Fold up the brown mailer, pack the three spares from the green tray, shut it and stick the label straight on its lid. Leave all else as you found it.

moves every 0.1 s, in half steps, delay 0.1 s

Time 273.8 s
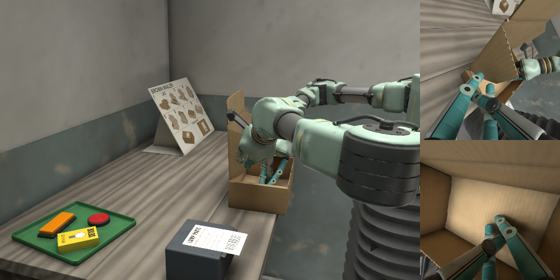C517 R544611500463586465549550571030t500534630i510513655m484508655e606554578 L527578462488562578521425563032t500466629i516486656m485492656e556541349

Ri511509502m490513502
Ri512509502
Ri510508502m490512503
Ri512509502
Rm491512503
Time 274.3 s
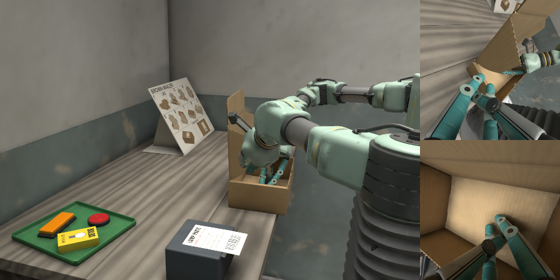C517 R545611500463586465549550571030t500534630i511513655m484508655e606554578 L527578455489562578522425562030t500466629i513487655m485492656e560542344

Ri510508502
Ri507506501m490513502
Ri512509501m488513502 L498500502
Ri509507501m487514502
Ri513509502m489514502
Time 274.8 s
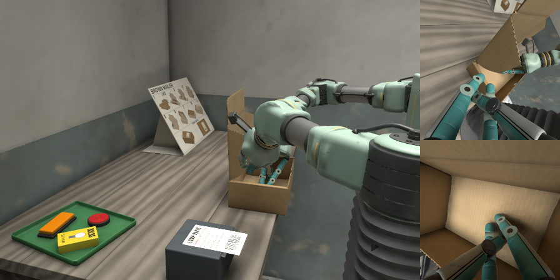C517 R545611500464586465549550571029t500534630i512512655m485507656e606554578 L527578455489562578522425563030t500466629i513487655m485492656e560542344

Ri510508502m488514502
Rm488515502
Ri510508502m487515502
Ri510509502
R504510498i509507502
R504492498m486515502
R504468500m486516502
R504444506i507506502m486515502
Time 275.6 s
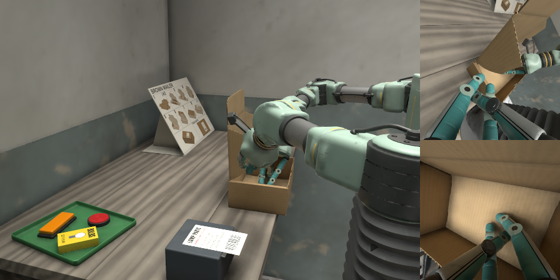C517 R545611500465587464550549571034t500534630i517515656m485510656e606554578 L527578455489562578521425563030t500466629i513487655m485492656e560542344

R509422511i501501501m488510501 L510496503497488486500
R510408519i495496500m499496500 L521498508493474466500
R517410535i492494499m504491499 L525498514488458449500
R523420558i492494498m506491499 L526500518485450441500
R534434590i496497499 L526498520483444439500
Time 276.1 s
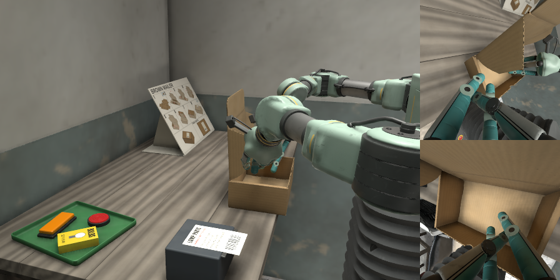C517 R546596503465587464550549571037t500534630i517515657m480513657e609546580 L529578456490567574498426567030t500466629i513487655m485492656e559540346

R540446615i498498499 L530500522483440439500
R539452631498498502500m499500500 L534498523483438441500
R530456640494494504500 L536498523483436445500
R504456640489490509500 L534500525484436447500
R473460637485486513500 L532504525482434449500e473466562
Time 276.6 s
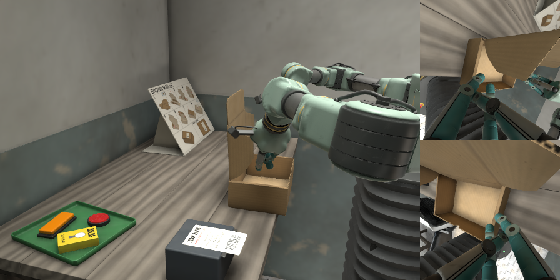C517 R553585527464586462548551571031t500534630i513512655m484509656e628541590 L535579460491579561442446561030t500466629i513487655m485492656e554534354

R438466626480482520500 L530508528482432449500e473468564
R411474616478480524500 L528510528482430453500
R391486591476480526500m498501500 L526512528482428455500
R377494560476480528500 L526514528480428457500
R376500506478482528500 L525518530481426461500
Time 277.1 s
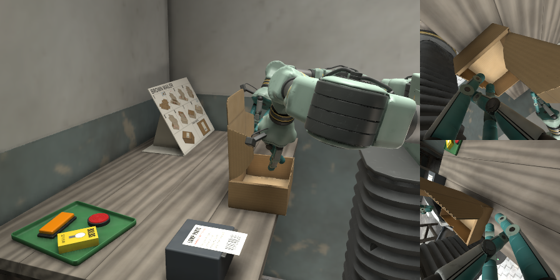C517 R538579551459573445531567567029t500534630i513512655m486508656e633544592 L541581466494588547407478528030t500466629i513487655m485492656e549528366

R384500453482486524500 L523522530481426463500
R416498435489490517500m496502501e420518458 L519528533479424466500
R454496450m496502501 L515534533479424468500
L511542537480422472500
L507550540480422476500
